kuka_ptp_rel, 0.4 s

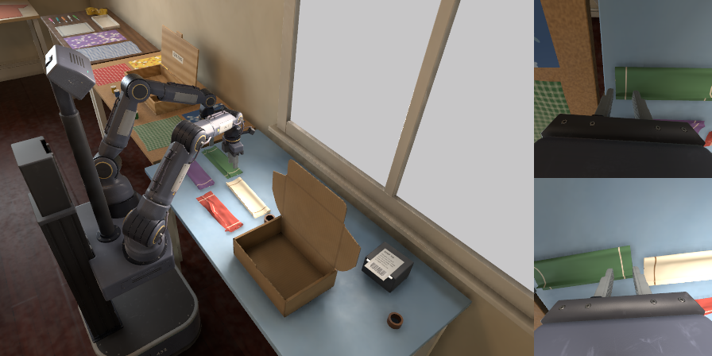R joints -32 50 -8 66 -12 74 35, 539 5 58, 0 0 -100, -8 -100 0, 34. L joints -22 36 -26 79 -5 68 -2, 536 212 58, 0 0 -100, -7 -100 0, 34. Torso joints 344. Base. Camera -148 -1155 1070, 47 62 -63, 81 -58 3

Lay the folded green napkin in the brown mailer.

R: PTP_REL {A1 0.55, A2 0.47, A3 0.88, A4 -0.60, A5 -0.67, A6 0.20, A7 -4.08}
L: PTP_REL {A1 -0.27, A2 0.69, A3 -0.67, A4 -0.41, A5 0.67, A6 -0.04, A7 3.50}
